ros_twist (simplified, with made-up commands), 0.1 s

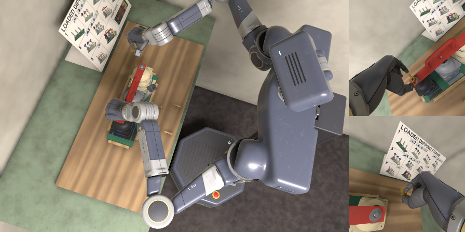R 582 -191 209, 1 0 -100, 93 -36 1, 3, tips 15 33 124, 16 58 126, 6 44 67, -10 40 59, -21 40 54. L 532 122 243, 0 0 -100, -99 17 0, 20, tips 15 -22 124, 15 -71 126, 6 -43 74, -10 -40 66, -22 -39 60. Base. Camera 325 456 1343, 1 -34 -94, -95 -30 10

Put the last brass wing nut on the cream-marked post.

right_twist: {linear: {x: -0.125, y: 0.167, z: 0.064}, angular: {x: 0.01, y: 0.01, z: -0.39}}
right_gripper: {position: 0.001}
right_thumb: {thumb_x: 0.000, thumb_y: 0.000, thumb_z: 0.000}
right_index: {index_x: 0.000, index_y: 0.000, index_z: 0.000}
right_middle: {middle_x: 0.000, middle_y: 0.000, middle_z: 0.000}
right_ring: {ring_x: 0.000, ring_y: 0.000, ring_z: 0.000}
right_little: {little_x: 0.000, little_y: 0.000, little_z: 0.000}
left_twist: {linear: {x: 0.000, y: 0.000, z: 0.000}, angular: {x: 0.00, y: 0.00, z: 0.00}}
left_gripper: {position: 0.020}
left_thumb: {thumb_x: 0.000, thumb_y: 0.000, thumb_z: 0.000}
left_index: {index_x: 0.000, index_y: 0.000, index_z: 0.000}
left_middle: {middle_x: 0.000, middle_y: 0.000, middle_z: 0.000}
left_ring: {ring_x: 0.000, ring_y: 0.000, ring_z: 0.000}
left_little: {little_x: 0.000, little_y: 0.000, little_z: 0.000}
cmd_vel: {linear: {x: 0.000, y: 0.000}, angular: {z: 0.00}}
